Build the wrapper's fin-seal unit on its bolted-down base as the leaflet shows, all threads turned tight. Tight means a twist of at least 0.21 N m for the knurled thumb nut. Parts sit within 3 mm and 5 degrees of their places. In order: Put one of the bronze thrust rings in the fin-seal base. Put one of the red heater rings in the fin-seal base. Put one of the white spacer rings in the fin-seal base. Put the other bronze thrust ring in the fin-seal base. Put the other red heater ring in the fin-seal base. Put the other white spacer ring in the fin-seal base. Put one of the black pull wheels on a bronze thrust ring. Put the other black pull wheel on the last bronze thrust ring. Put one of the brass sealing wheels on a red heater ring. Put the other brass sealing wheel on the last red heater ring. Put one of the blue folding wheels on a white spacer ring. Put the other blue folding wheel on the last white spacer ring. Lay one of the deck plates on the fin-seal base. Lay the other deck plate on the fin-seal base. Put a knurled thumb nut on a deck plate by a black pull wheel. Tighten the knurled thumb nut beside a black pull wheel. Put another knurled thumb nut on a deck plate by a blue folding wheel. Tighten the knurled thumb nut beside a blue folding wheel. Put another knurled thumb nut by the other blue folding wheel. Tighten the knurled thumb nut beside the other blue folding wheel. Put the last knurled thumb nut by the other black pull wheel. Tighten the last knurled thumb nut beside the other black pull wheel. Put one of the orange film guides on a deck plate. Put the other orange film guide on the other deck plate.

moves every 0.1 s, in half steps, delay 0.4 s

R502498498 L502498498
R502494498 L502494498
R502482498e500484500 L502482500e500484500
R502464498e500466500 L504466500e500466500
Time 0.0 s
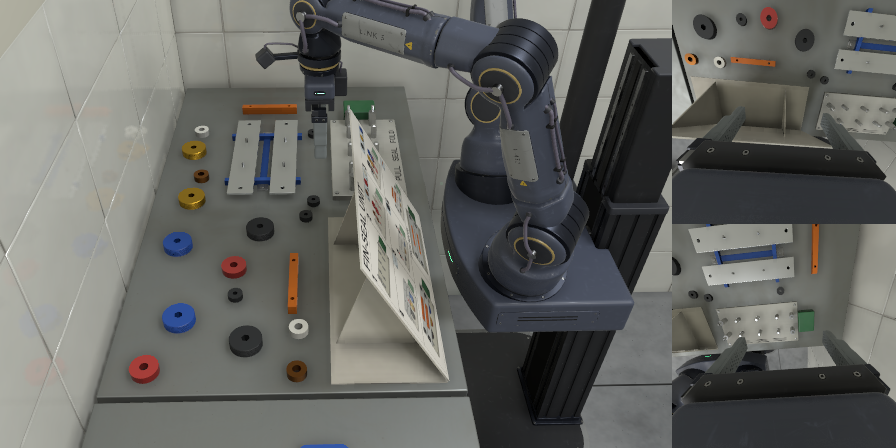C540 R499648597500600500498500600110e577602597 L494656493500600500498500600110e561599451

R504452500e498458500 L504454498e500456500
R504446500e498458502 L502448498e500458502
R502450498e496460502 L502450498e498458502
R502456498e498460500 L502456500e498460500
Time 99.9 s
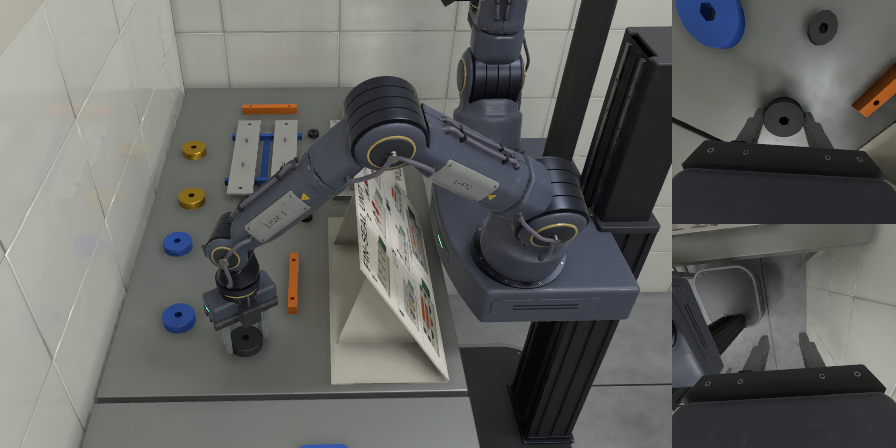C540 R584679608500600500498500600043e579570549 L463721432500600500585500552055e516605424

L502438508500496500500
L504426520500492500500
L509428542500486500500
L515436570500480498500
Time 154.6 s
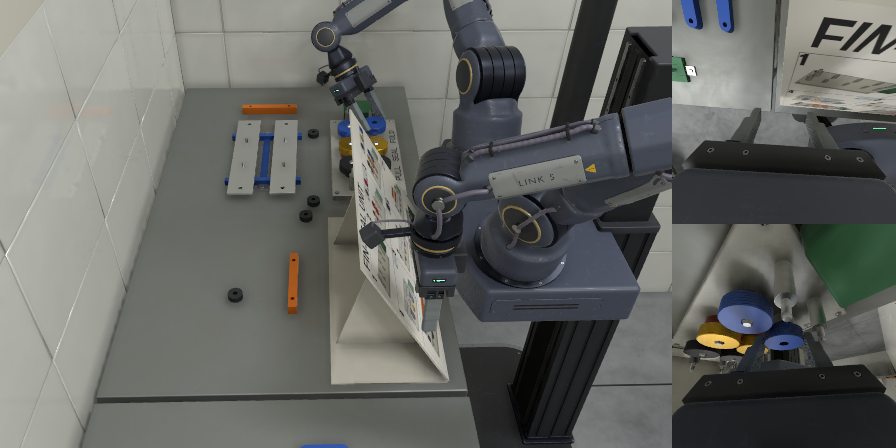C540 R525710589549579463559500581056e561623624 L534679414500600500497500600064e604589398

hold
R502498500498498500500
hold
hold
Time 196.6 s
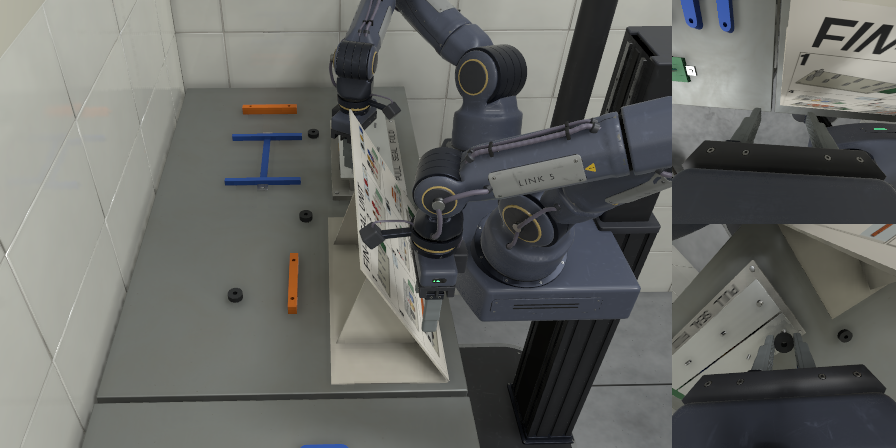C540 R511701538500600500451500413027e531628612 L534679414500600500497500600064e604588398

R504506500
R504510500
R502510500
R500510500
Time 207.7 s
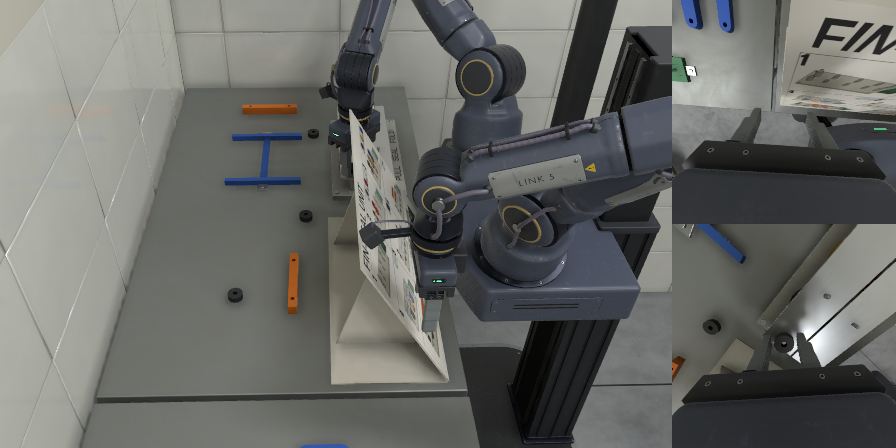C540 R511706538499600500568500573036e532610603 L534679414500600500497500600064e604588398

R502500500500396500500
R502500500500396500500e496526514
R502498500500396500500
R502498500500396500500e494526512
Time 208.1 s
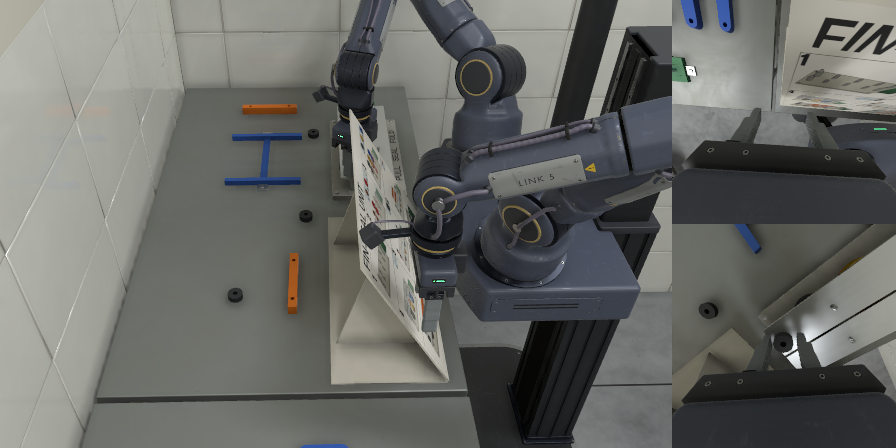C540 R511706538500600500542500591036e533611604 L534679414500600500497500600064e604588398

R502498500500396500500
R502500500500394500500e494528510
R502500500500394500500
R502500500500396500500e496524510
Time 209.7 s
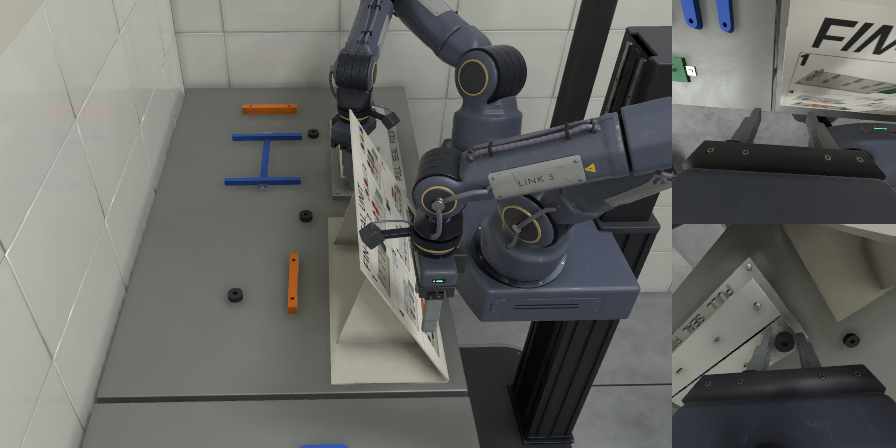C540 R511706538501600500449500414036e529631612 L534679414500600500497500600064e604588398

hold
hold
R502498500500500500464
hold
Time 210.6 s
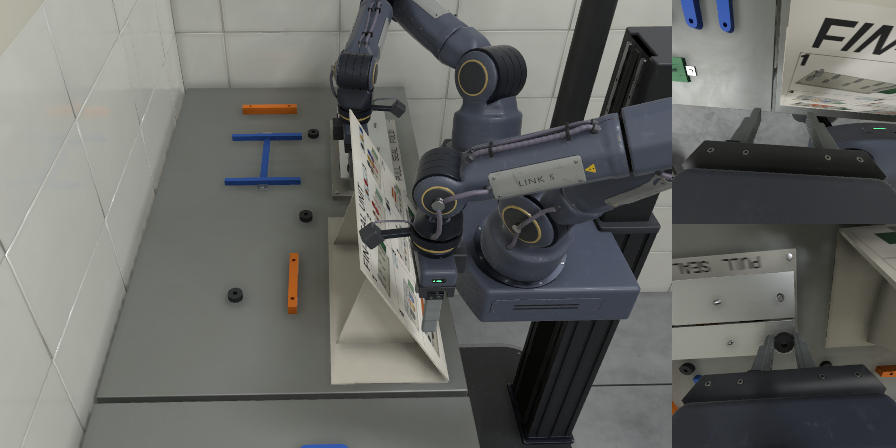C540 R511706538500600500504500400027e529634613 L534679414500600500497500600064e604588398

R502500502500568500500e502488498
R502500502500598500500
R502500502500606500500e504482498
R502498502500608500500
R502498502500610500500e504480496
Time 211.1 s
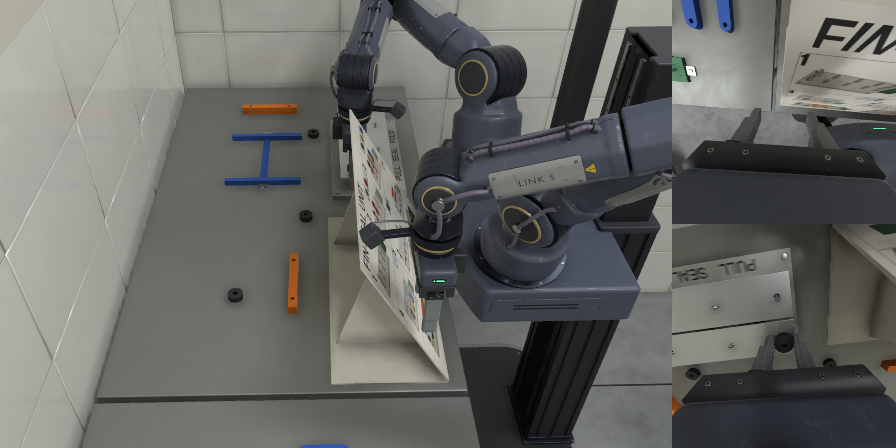C540 R511706538500600500490500400027e529634613 L534679414500600500497500600064e604588398

R502498502500610500500
R502498502500610500500e504480494
R502498502500610500500
R502498502500610500500e504478492
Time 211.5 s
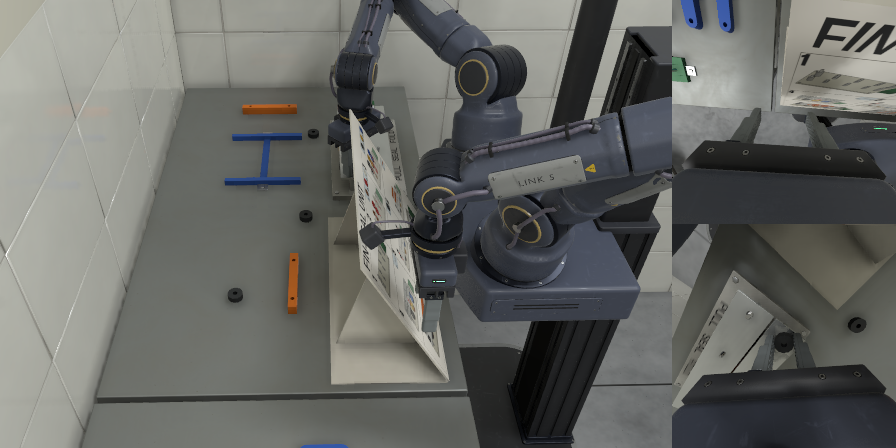C540 R511706538500600500423500436027e529630612 L534679414500600500497500600064e604588398

R502498502500610500500
R502498502500610500500e504476490
R502498502500608500500
R502498502500608500500e506474490
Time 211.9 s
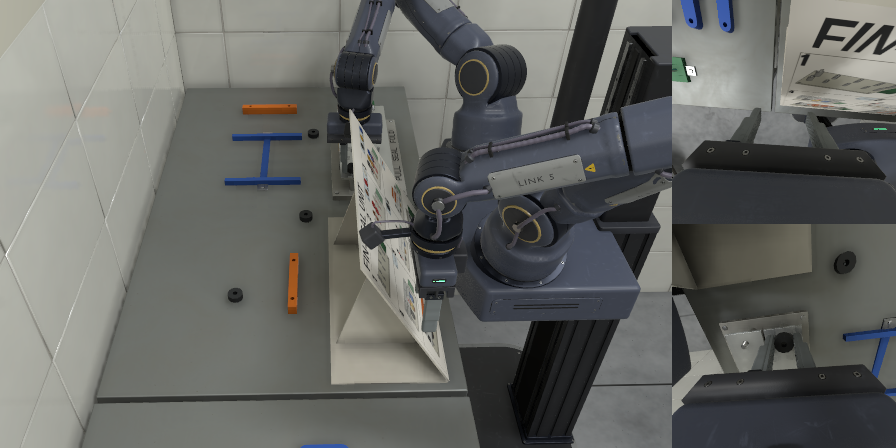C540 R511706538500600499401500512027e530625611 L534679414500600500497500600064e604588398

R502498502500608500500
R502498502500610500500e504478488
R502498502500608500500
R502498502500610500500e504476488
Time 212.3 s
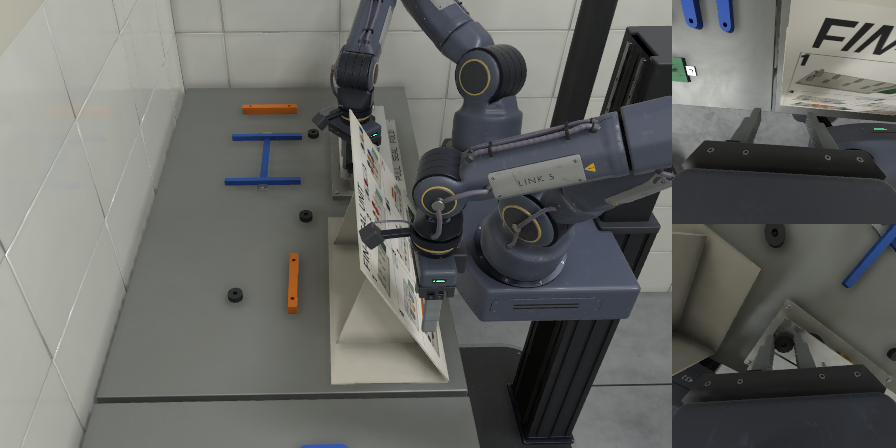C540 R511706538500600500441500580027e531620608 L534679414500600500497500600064e604588398

R502498502500608500500
R502498502500610500500e504474486
R502498502500584500500
R502498500500542500500
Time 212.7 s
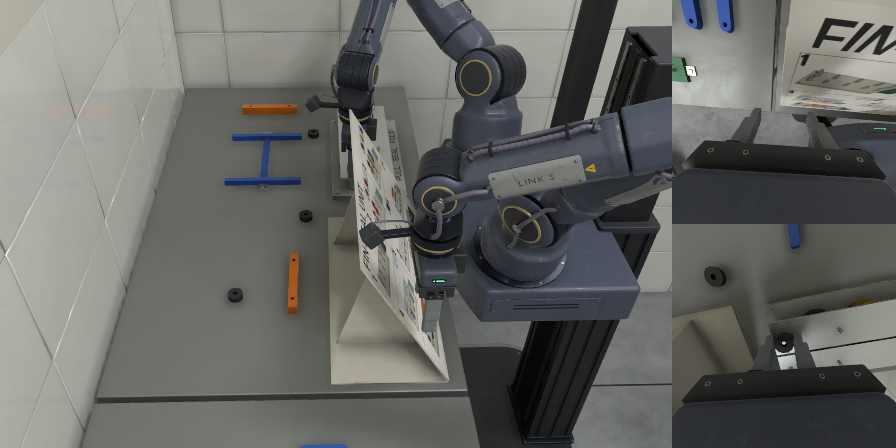C540 R511706538499600500517500599027e532615606 L534679414500600500497500600064e604588398

hold
hold
R502498500500500500510
hold
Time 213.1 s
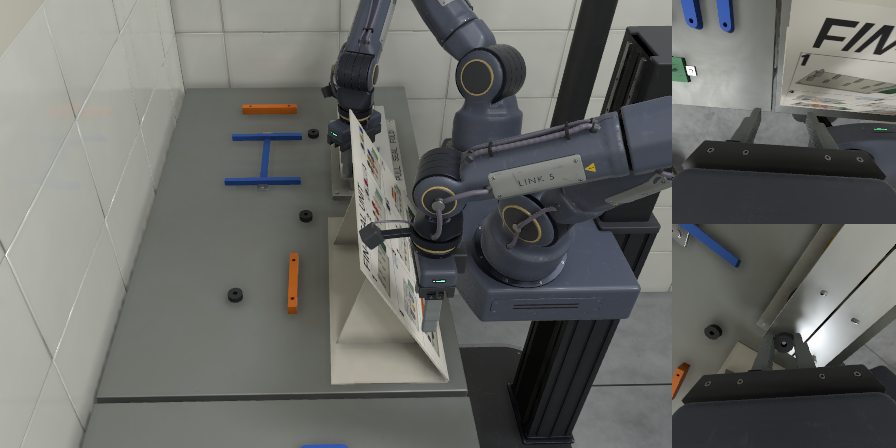C540 R511706538500600500575500566027e532610603 L534679414500600500497500600064e604588399

hold
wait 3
R502498502500492500500
R502498502500456500500e500512510
R502500500500418500500
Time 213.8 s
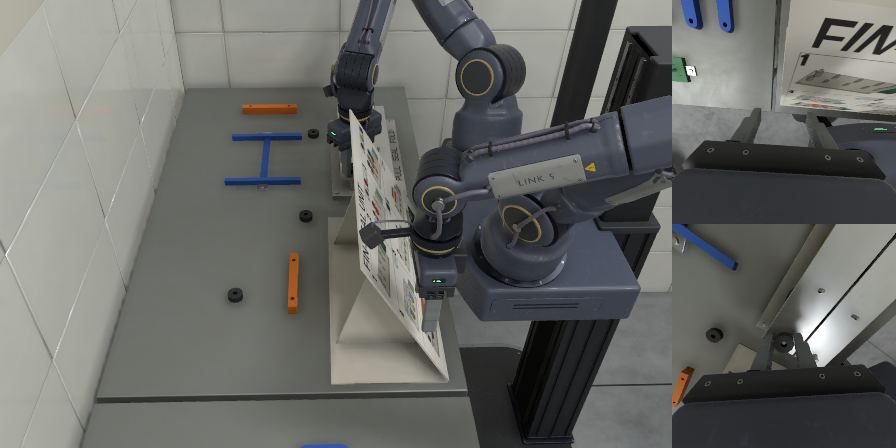C540 R511706538500600500576500565036e532609603 L534679414500600500497500600064e604588398

R502500500500400500500e496526514
R502500500500396500500
R502500500500396500500e496526514
R502498500500394500500
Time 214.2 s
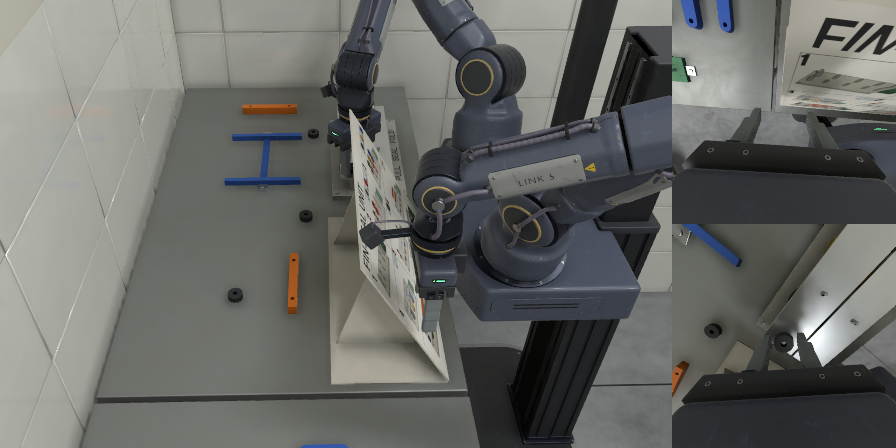C540 R511706538500600500567500575037e532610603 L534679414500600500497500600064e604588398

R502498500500396500500e496526512
R502500502500394500500
R502500500500396500500e494526510
R502498500500396500500
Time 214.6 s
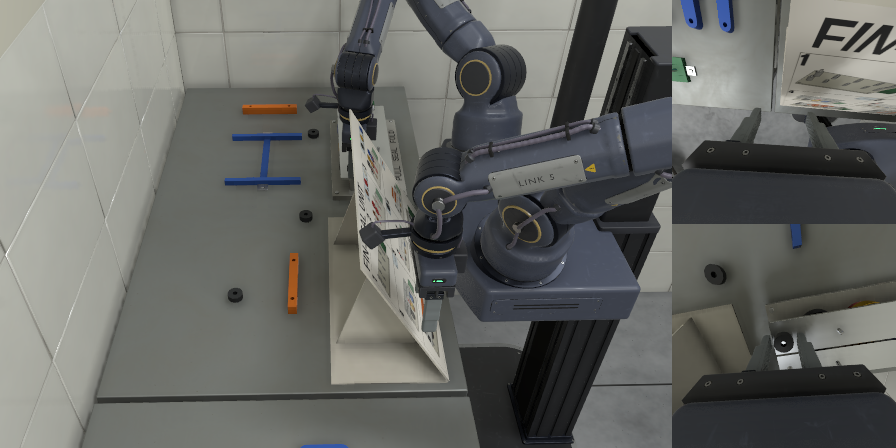C540 R511706538500600500496500600037e532616606 L534679414500600500497500600064e604588398

R502500500500396500500e494524506
R502500500500396500500
R502498500500396500500e496524508
R502498500500394500500
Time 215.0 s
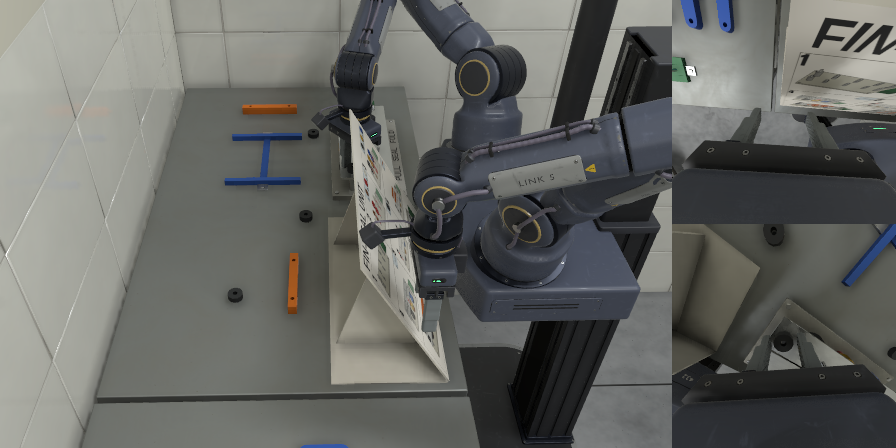C540 R511706538500600500426500568037e531621609 L534679414500600500497500600064e604588398

R502500500500394500500e496524510
R502500500500396502500
R502500502500396502500e498522506
R502498500500394500500
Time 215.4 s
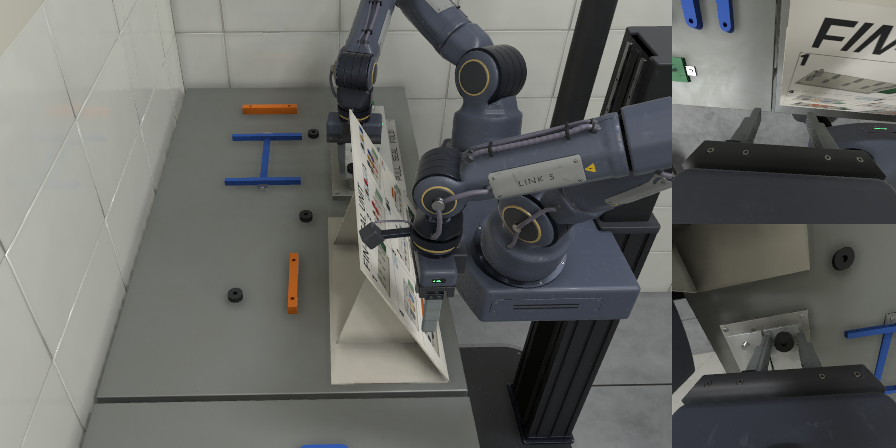C540 R511706538501600500400501497037e530626611 L534679414500600500497500600064e604588398

R502498500500396500500e496522504
R502498500500402500500
R502500502500438500500
hold
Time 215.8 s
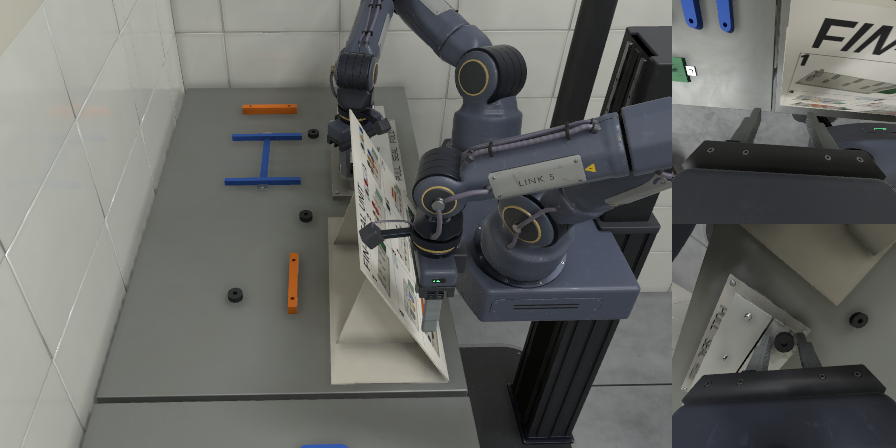C540 R511706538500600500432500427037e529630612 L534679414500600500497500600064e604588398

hold
hold
R502498500500500500463
hold
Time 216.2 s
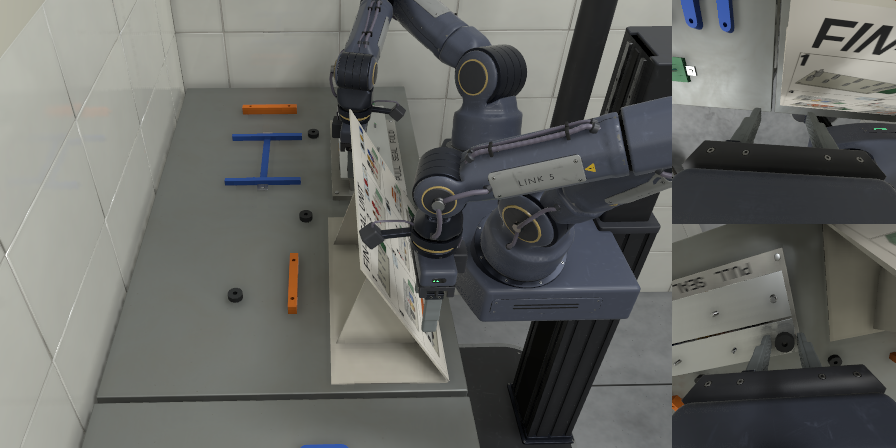C540 R511706538500600500490500400037e529633613 L534679414500600500497500600064e604588398

hold
hold
hold
hold
R502500502500524500500e500500498
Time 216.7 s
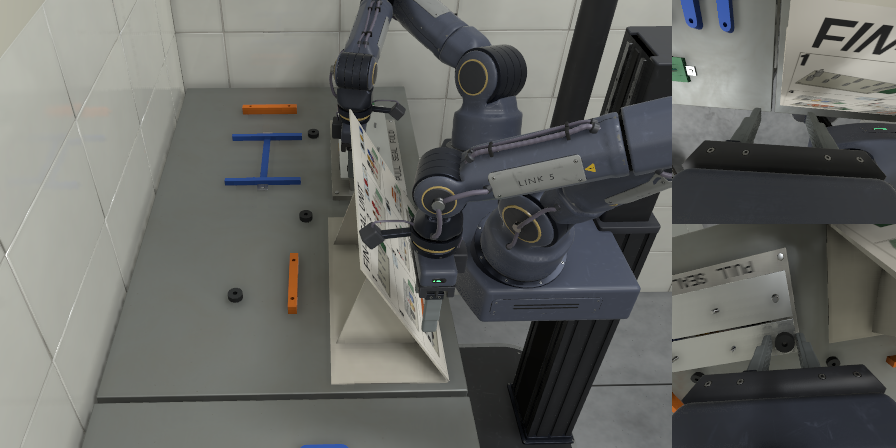C540 R511706538501600500492500400028e529633613 L534679414500600500497500600064e604588398

R502500502500564500500
R502500502500594500500e504484498
R502500502500606500500e504482496
R502500502500604500500e504482496
R502500502500602500500e504480494
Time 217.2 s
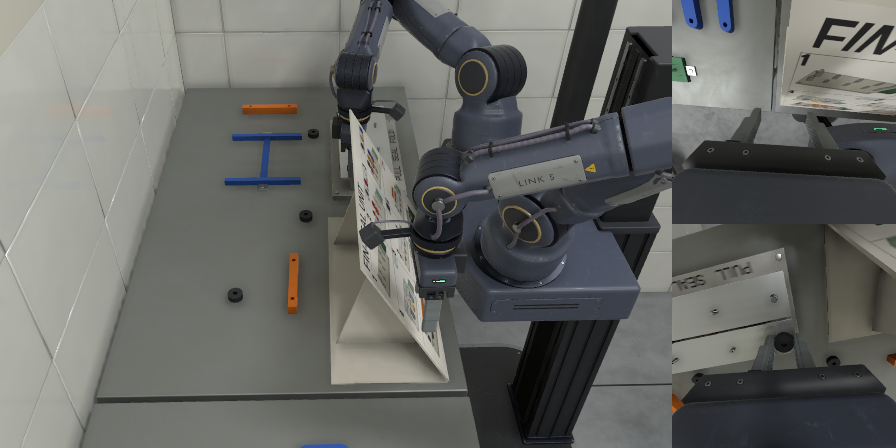C540 R511706538501600500490500400027e529633613 L534679414500600500497500600064e604588398

R502500502502606500500e502480494
R502498502502604500500
R502498502500606500500e504478494
R502498502500604500500
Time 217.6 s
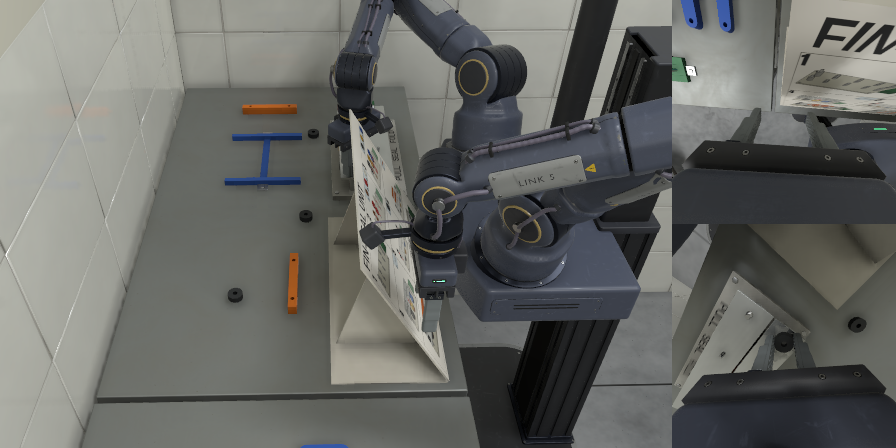C540 R511706538500600500423500436027e530630612 L534679414500600500497500600064e604588398

R502498502500604500500e504478492
R502498502500604500500
R502498502500604500500e504478490
R502498502500606500500
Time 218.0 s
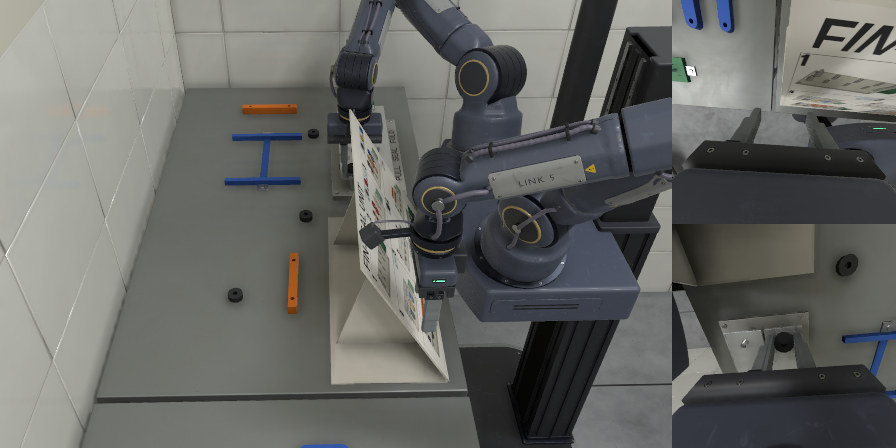C540 R511706538500600500400500499027e530625611 L534679414500600500497500600064e604588398

R502498502500604500500e504478490
R502498502500604500500
R502498502500604500500e504478488
R502498502500604500500
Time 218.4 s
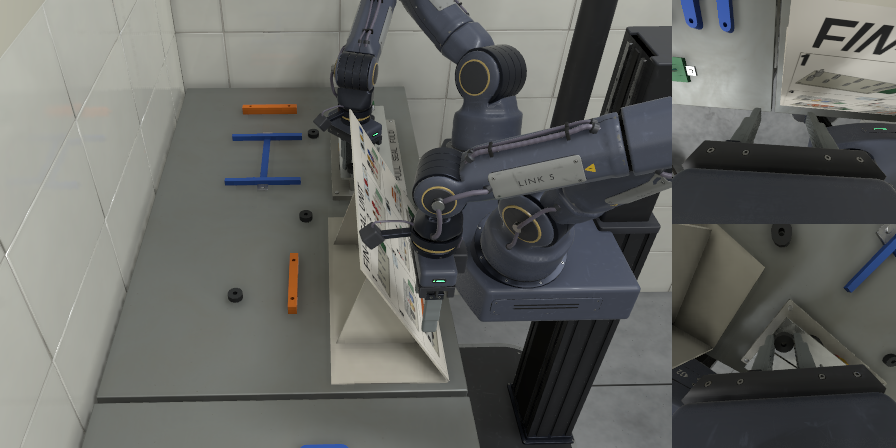C540 R511706538500600499436500577027e531620609 L534679414500600500497500600064e604588398

R502498502500604500500e504478486
R502498502500606500500
R502498502500582500500
R502498502500540500500
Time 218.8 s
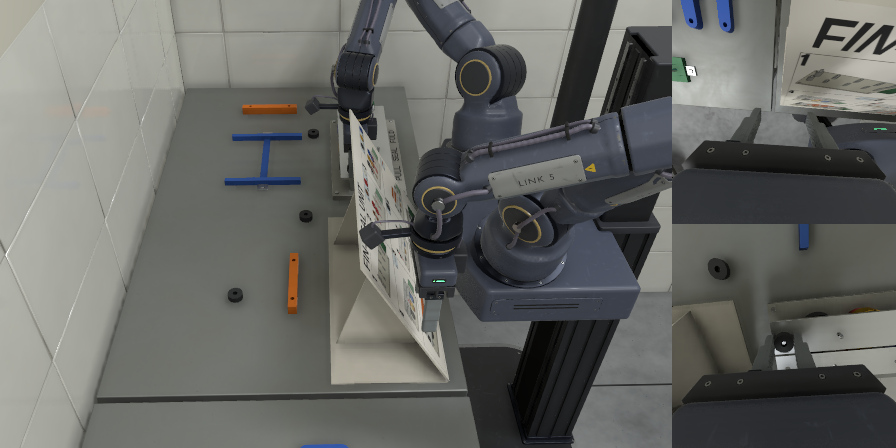C540 R511706538499600500499500600027e532615606 L534679414500600500497500600064e604588398

hold
hold
R502498500500500500510
hold
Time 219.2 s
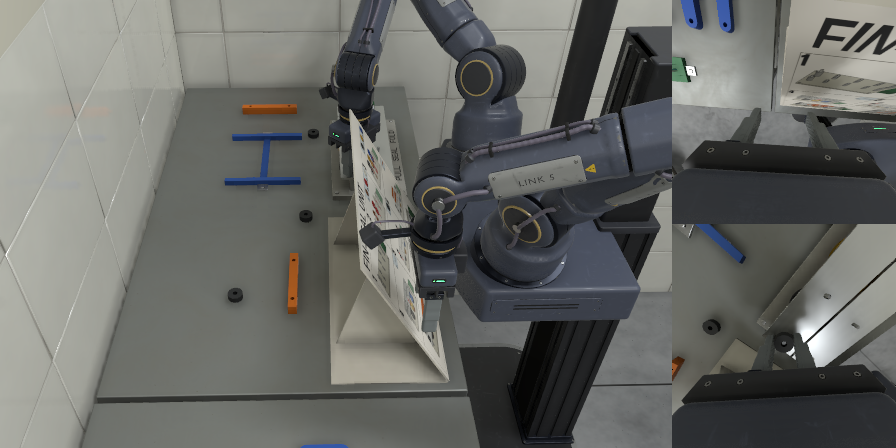C540 R511707538499600500571500570027e532610603 L534679414500600500497500600064e604588398

hold
hold
hold
hold
R502500502500492500500e498508506
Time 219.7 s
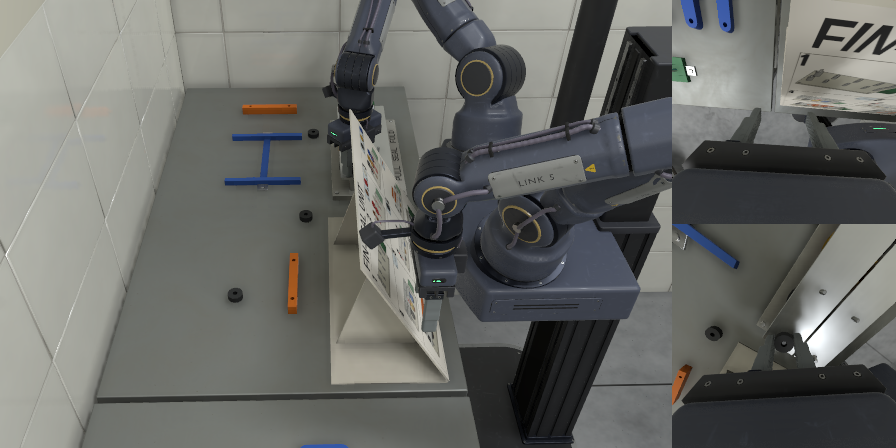C540 R511707538499600500575500566027e533609603 L534679414500600500497500600064e604588398

R502500502500456500500e498516512
R502500500500418500500
R502498500500398500500e496524514
R502498500500394500500
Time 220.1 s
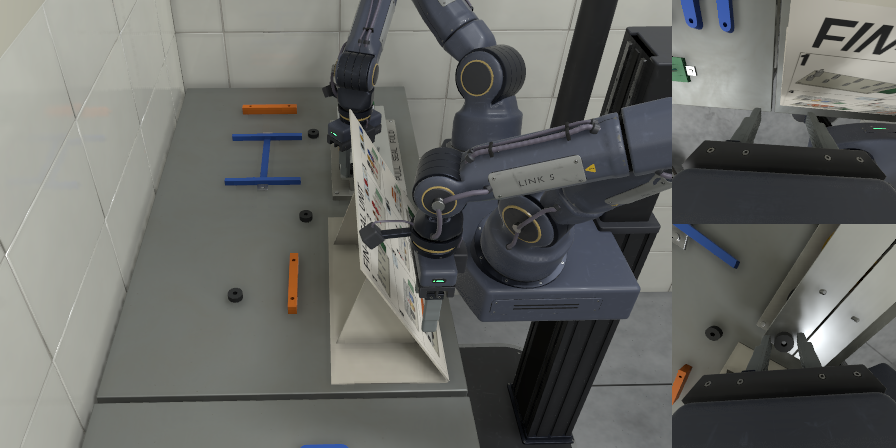C540 R511706538500600500575500567037e533609603 L534679414500600500497500600064e604588398

R502500500500396500500e496526514
R502500500500394500500
R502500500500394500500e494528512
R502498500500396500500
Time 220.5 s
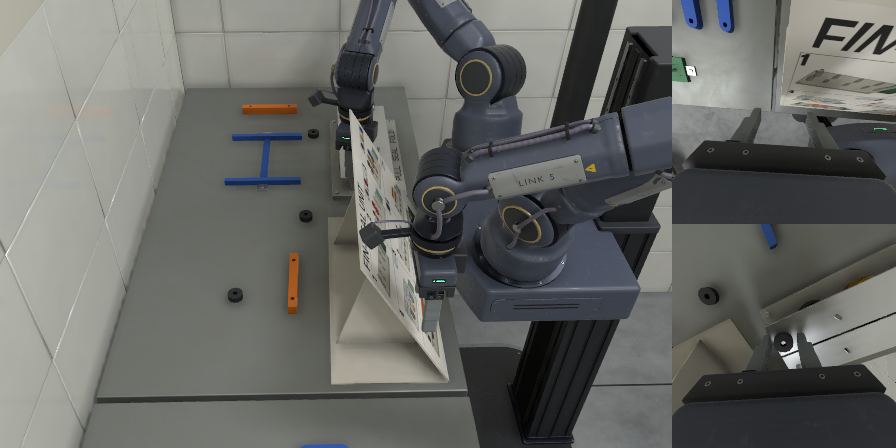C540 R511706538500600500532500595037e532613605 L534679414500600500497500600064e604588398

R502498500500396500500e496524510
R502498500500396500500
R502500500500394500500e494526508
R502500500500394502500
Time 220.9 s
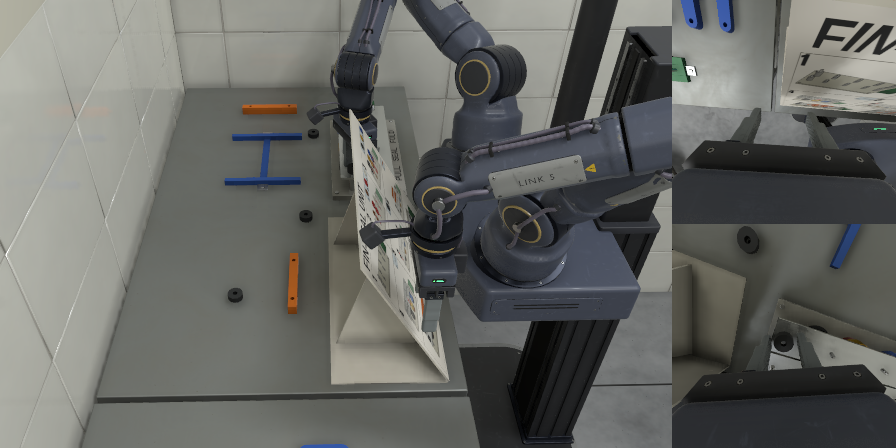C540 R511707538500600500447500585037e531619608 L534679414500600500497500600064e604588398

R502500500500394500500e496524510
R502498500500396500500
R500498500500394500500e496524508
R502500502500396502500
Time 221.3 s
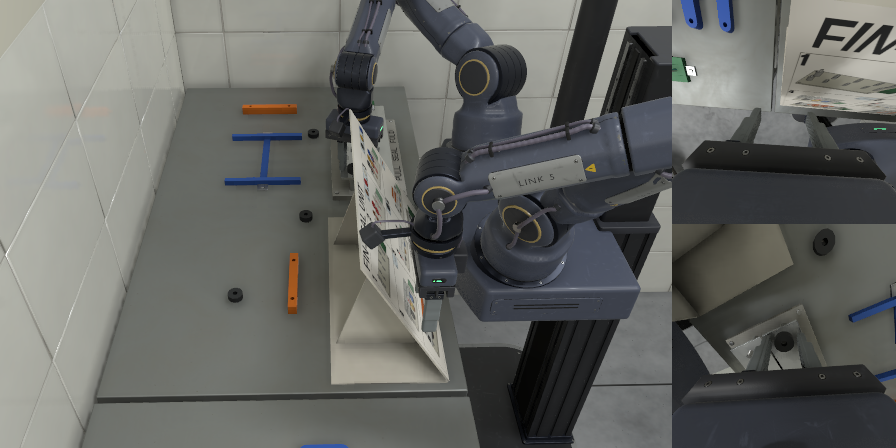C540 R511706538500600500403500523037e530624610 L534679414500600500497500600064e604588398

R502500502500394500500e496522504
R502498500500394500500
R502500500500396500500e496520504
R502500500500404500500
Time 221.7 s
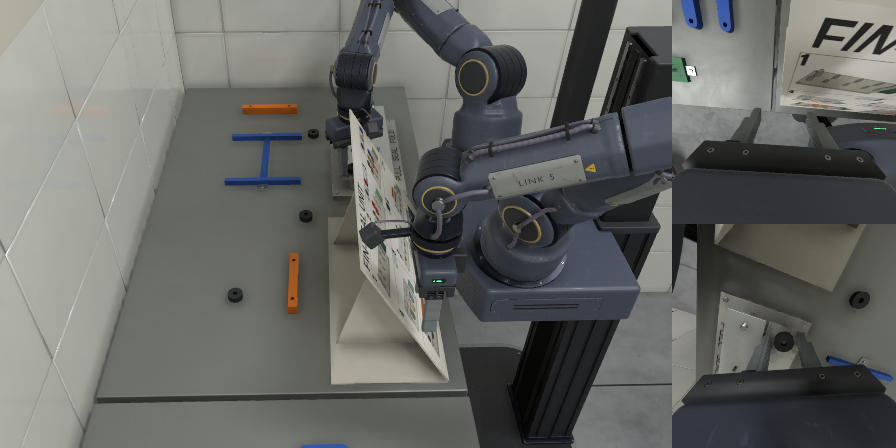C540 R511706538501600500415500448037e530629611 L534679414500600500497500600064e604588398

R502498500500440500500
R502498500500478502500
hold
hold
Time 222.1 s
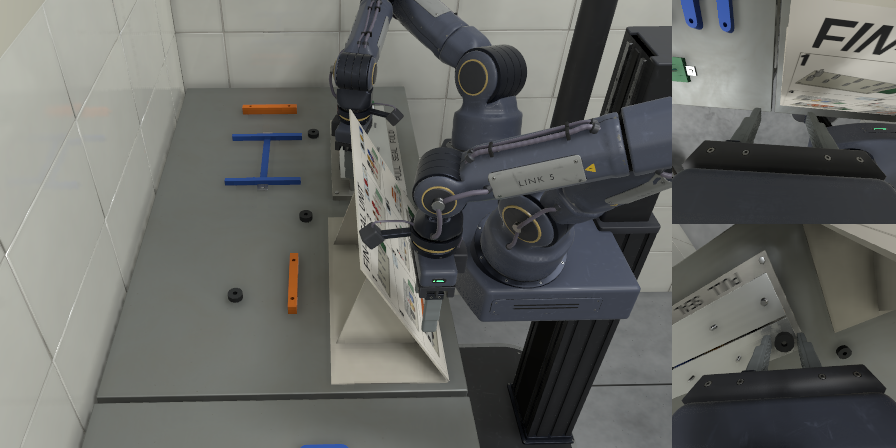C540 R511707538501600500477500403037e529633612 L534679414500600500497500600064e604588398

R502500500500502500463
hold
hold
R502498500
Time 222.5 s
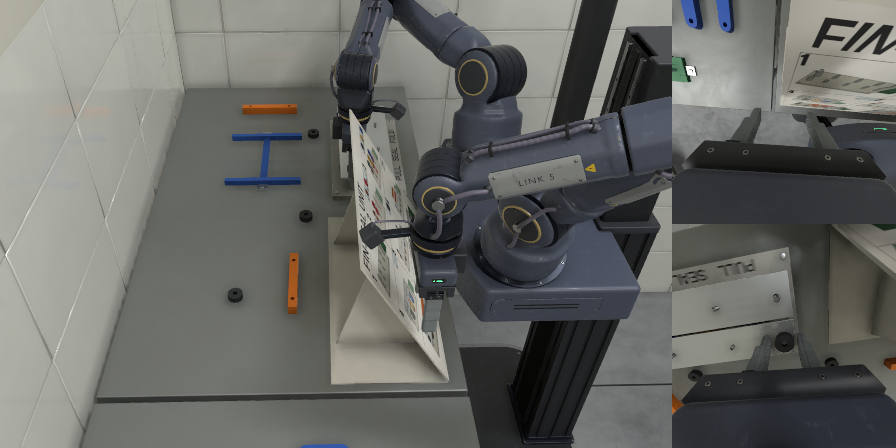C540 R511706538500600500495500400037e529633613 L534679414500600500497500600064e604588398

hold
hold
R502498502500506500500e500506502
R502498502500540500500
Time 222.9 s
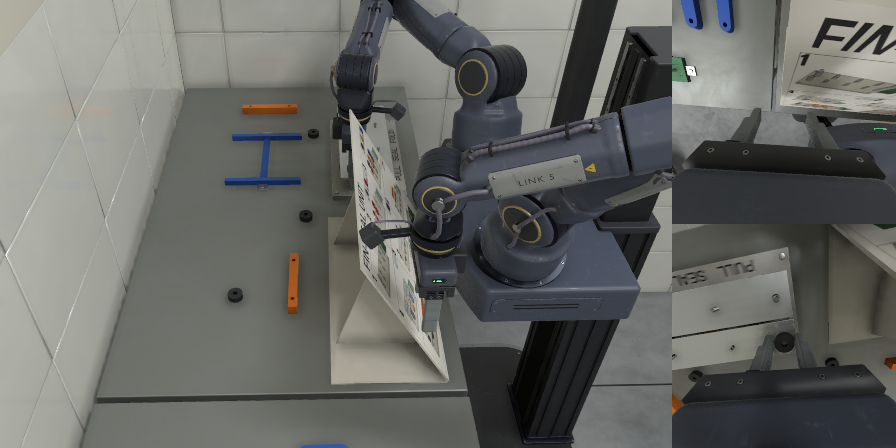C540 R511707538500600500494500400030e529633613 L534679414500600500497500600064e604588398

R502498502500578500500e502488496
R502498502500596500500
R502498502500600500500e504482496
R502498502500602500500
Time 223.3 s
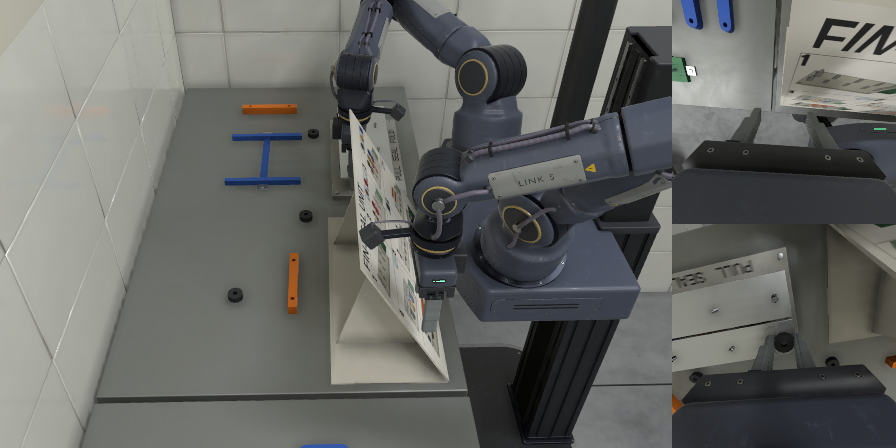C540 R511707538500600500489500401027e529634613 L534679414500600500497500600064e604588398

R502498502500600500500e504482496
R502498502500600500500
R502498502500598500500e502482492
R502498502500602500500
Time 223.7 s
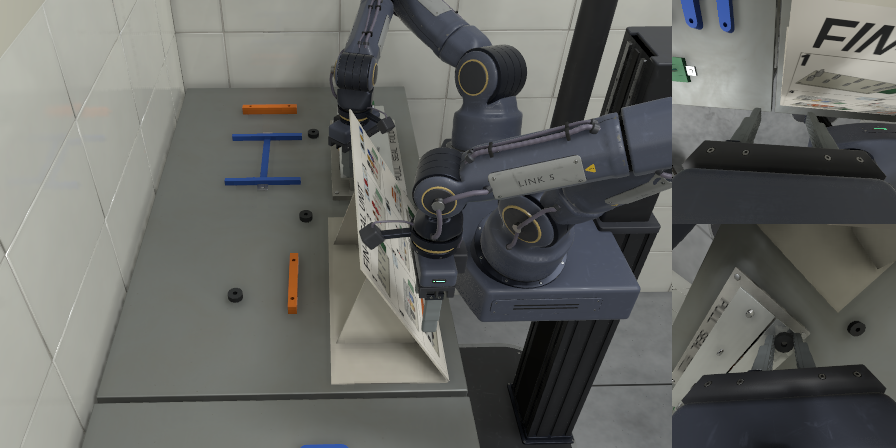C540 R511707538500600500427500432027e529631612 L534679414500600500497500600064e604588398

R502498502500600500500e504480494
R502498502500598500500
R502498502500598500500e504478492
R502498502500602500500
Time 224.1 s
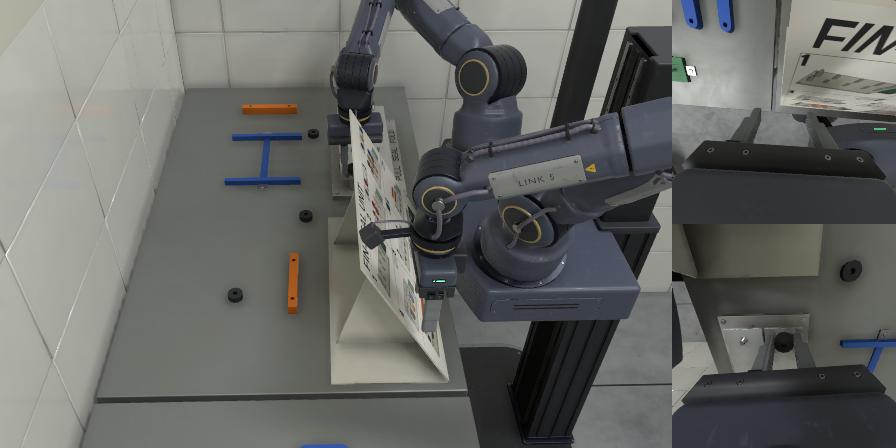C540 R511707538500600500400500500027e530627611 L534679414500600500497500600064e604588398

R502498502500602500500e504478490
R502498502500600500500
R502498502500602500500e504480490
R502498502500600500500
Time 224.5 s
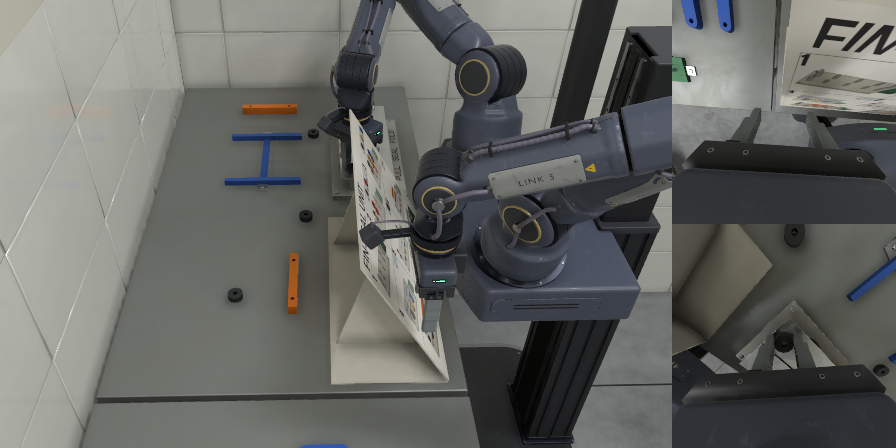C540 R511707538500600500426500568027e531622609 L534679414500600500497500600064e604588398

R502498502500594500500e504480490
R502498502500560500500
R502498502500524500500
hold
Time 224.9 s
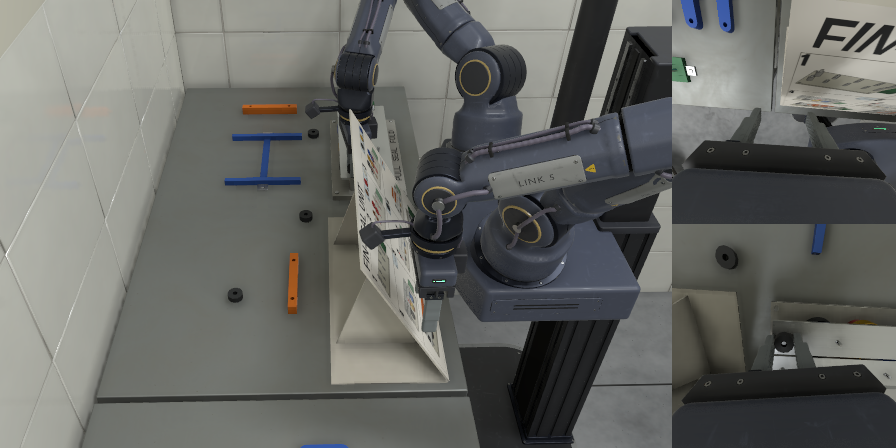C540 R511707538499600500483500599027e531617607 L534679414500600500497500600064e604588398

hold
R502498502500526500500
R502498502500548500500
R500498502500536500500
